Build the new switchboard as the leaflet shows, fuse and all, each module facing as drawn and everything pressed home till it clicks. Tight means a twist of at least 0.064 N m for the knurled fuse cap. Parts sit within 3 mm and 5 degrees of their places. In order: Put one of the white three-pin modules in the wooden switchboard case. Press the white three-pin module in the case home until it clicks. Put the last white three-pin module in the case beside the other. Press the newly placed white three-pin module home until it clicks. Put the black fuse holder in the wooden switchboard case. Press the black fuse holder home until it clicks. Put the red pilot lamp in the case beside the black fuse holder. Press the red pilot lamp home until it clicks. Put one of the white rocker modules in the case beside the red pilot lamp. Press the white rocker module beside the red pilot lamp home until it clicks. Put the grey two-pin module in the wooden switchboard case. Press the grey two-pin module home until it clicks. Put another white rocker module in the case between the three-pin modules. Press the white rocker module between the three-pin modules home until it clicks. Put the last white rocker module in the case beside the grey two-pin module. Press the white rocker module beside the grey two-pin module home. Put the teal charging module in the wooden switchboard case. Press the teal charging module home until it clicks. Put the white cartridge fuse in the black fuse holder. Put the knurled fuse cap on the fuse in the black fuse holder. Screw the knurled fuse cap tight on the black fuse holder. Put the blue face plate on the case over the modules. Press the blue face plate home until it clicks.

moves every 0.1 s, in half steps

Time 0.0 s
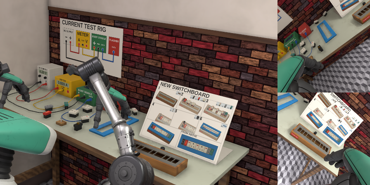C518 R483615515500600500560501580096t515488623i521606624m504606625r487607622l472604602e503618439 L388623569500600500440500420096t515512623i521394624m504394625r487393622l472396602e317639559

hold
R499496498 L499496498
R498488496e502494504 L498488496e499490498
R496478495502500499500e501488506 L497478497502500499500e498482496
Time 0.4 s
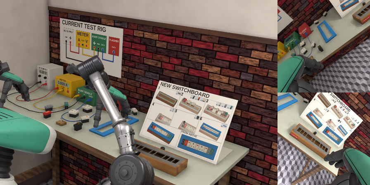C518 R483614515500600499560501580096t515488623i521606624m504606625r487607622l472604602e503618439 L388622569500600500440500420096t515512623i521394624m504394625r487393622l472396602e317638559

R496470495e499476503 L496470495e496472495
R497464497e498468501 L497466497e496466495
R498456496e496458495 L498456496e495456494
R499452498e494456496 L498452496e497454493
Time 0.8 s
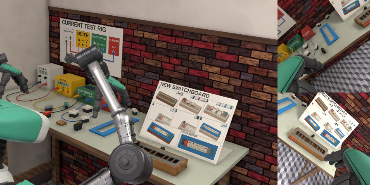C518 R482604514500600500560500580096t515488623i521606624m504606625r487607622l472604602e503611439 L387613568501600501440501420096t515512623i521394624m504394625r487393622l472396602e316630558

R499448498e490454498 L499446498502500499500e502452495
R500450500e490456498 L500450500e502454495
R500456500e493458494 L500456500e499456494
R500460500502500499500e494456492 L500460500e493456490
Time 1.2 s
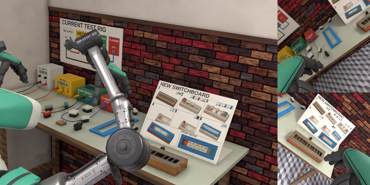C518 R482593514500600500560500580096t515488623i521606624m504606625r487607622l472604602e500601439 L387602568501600501440502420096t515512623i521394624m504394625r487393622l472396602e316620556

R499456498e491454491 L499456498e493454490
R499458498e492456493 L499458498e494456492
R500460500e492456493 L500458500e494456492
R501458502e490454492 L501458502e495454489
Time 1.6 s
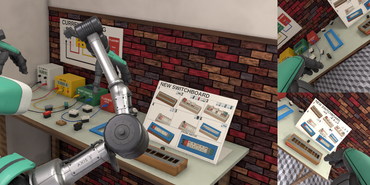C518 R482585514500600501560499580096t515488623i521606624m504606625r487607622l472604602e499591437 L387594568501600501440502420096t515512623i521394624m504394625r487393622l472396602e315610554

R501462502e490460493 L500464500e496460491
R500468500e494464496 L500468500e497466493
R500464500e493460494 L500462500e498462495
R500460500e492456493 L500458500e497456493
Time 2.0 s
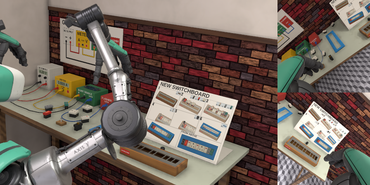C518 R482576514500600501560499580096t515488623i521606624m504606625r487607622l472604602e497583436 L387585568501600501440501420096t515512623i521394624m504394625r487393622l472396602e315602553

R500458500e491454495 L500456500e496454491
R500456500e489454496 L500456500e498454492
R500462500e491458495 L500462500e499460494
R501462502e492460497 L501462502e500462496
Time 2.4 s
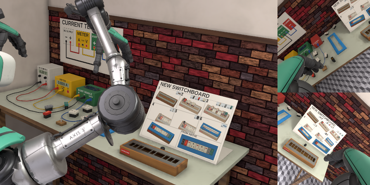C518 R482568514500600501560499580096t515488623i521606624m504606625r487607622l472604602e495573434 L387576568501600501440502420096t515512623i521394624m504394625r487393622l472396602e314592551

R501460502e492458497 L501462502e499460494
R500458500500500500500e492458497 L500460500e499458494
R502460499e492458497 L500458500e502458495
R500462500e492458497 L500460500e500458496
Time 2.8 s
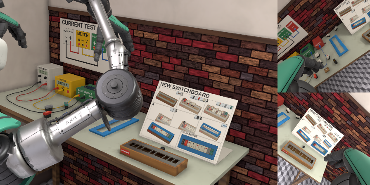C518 R482560514500600501560499580096t515488623i521606624m504606625r487607622l472604602e493564434 L387569568501600501440502420096t515512623i521394624m504394625r487393622l472396602e314584550

R501460502e492458497 L500460500498500501500e502458495
R501458502500500500500e493458499 L503460501e503460497
R503460501e493458499 L501458502e503460497
R500460500e495460498 L501460502e503462497
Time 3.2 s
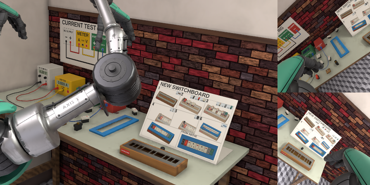C518 R482550515500600500561500580096t515488623i521606624m504606625r487607622l472604602e492556433 L387559568501600500440501420096t515512623i521394624m504394625r487393622l472396602e315575549

R500460500e495458498 L500460500e503462497
R501458502e493456499 L500456500e504460498
R503460501498500501500e493458499 L501460502e505462498
R502466499e496464500 L503466501e506466499
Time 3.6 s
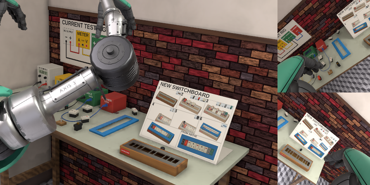C518 R482542515500600500560501580096t515488623i521606624m504606625r487607622l472604602e491546433 L387550569501600500440500420096t515512623i521394624m504394625r487393622l472396602e316567548

R501472502e499468498 L501470502e502470499
R501478502e501474497 L501476502e500476500
R500486500e502484499 L500486500e505488502
R500494500 L500496500
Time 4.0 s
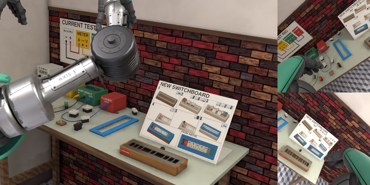C518 R482538515500600500560501580096t515488623i521606624m504606625r487607622l472604602e491541432 L387546569501600500440501420096t515512623i521394624m504394625r487393622l472396602e316562548

hold
hold
hold
hold
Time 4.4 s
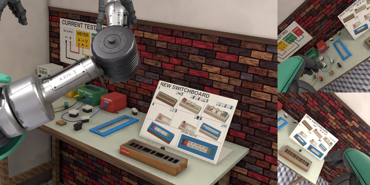C518 R483538515500600500560501580096t515488623i521606624m504606625r487607622l472604602e491541433 L388547569501600500440501420096t515512623i521394624m504394625r487393622l472396602e316562548

hold
Li499500500m500505500r500501500
Li497500500m500529496r500518501l500505503
Li496500500m501553477r501547490l503533506
